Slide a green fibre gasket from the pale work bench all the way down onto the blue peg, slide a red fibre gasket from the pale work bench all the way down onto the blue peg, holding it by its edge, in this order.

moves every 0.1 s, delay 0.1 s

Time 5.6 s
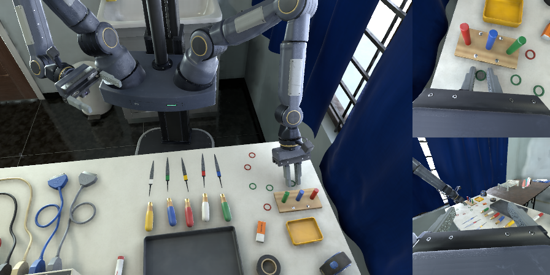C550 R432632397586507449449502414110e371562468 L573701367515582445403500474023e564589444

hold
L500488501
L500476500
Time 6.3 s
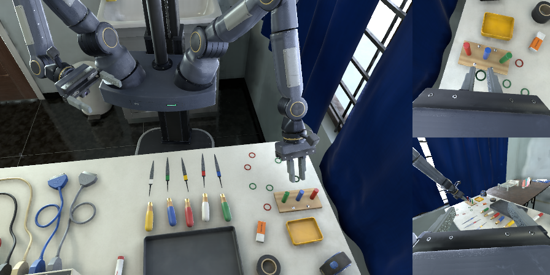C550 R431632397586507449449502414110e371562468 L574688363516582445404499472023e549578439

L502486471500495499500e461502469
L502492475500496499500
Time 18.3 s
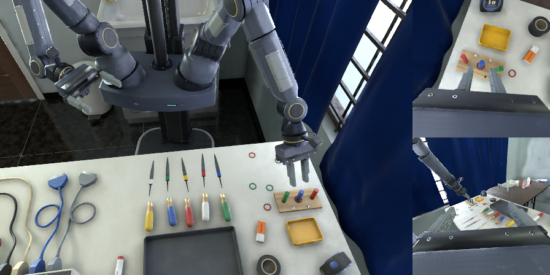C550 R431632397586507449449502414110e371562468 L571681360519583448406500466047e523572430

L492475523
L494481518
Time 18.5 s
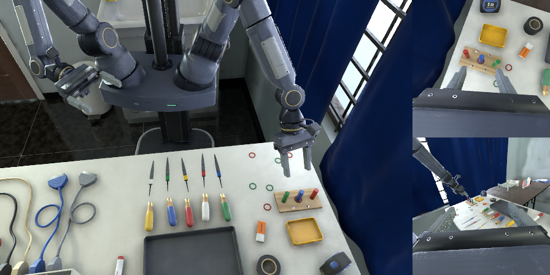C550 R431632397586507449449502414110e371562468 L569675366519583448406500466060e521567436

L497489511
hold
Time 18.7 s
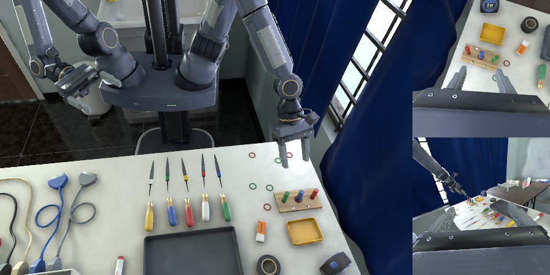C550 R431632397586507449449502414110e371562468 L568672368519583448406500466060e520566438

L499499502
hold
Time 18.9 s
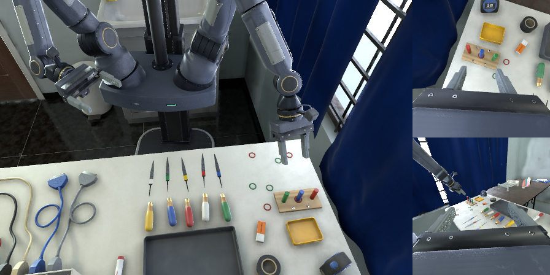C550 R431632397586507449449502414110e371562468 L568671369519583448406500466060e519565439

hold
hold
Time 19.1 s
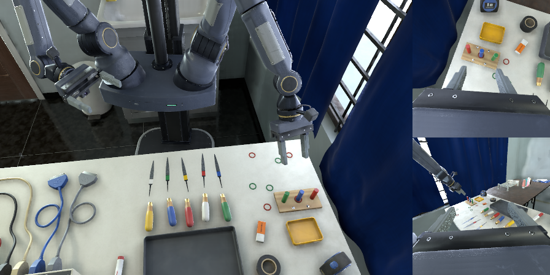C550 R431632397586507449449502414110e371562468 L568671369519583448406500466060e519565439

hold
hold
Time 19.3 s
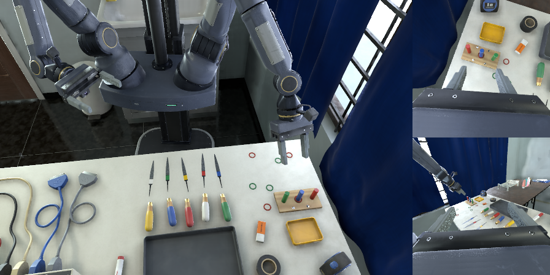C550 R431632397586507449449502414110e371562468 L568671370519583448406500466060e519565439

hold
hold
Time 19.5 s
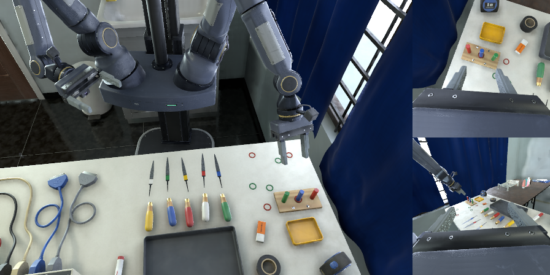C550 R431632397586507449449502414110e371562468 L568671370519583448406500466060e519565439

hold
hold
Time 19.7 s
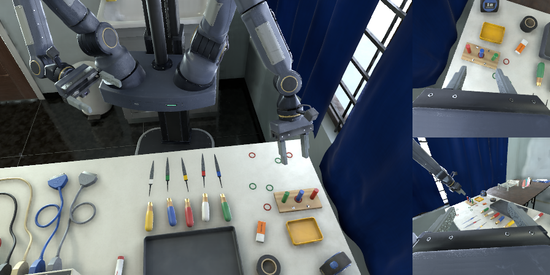C550 R431632397586507449449502414110e371562468 L568671370519583448406500466060e519565439

done
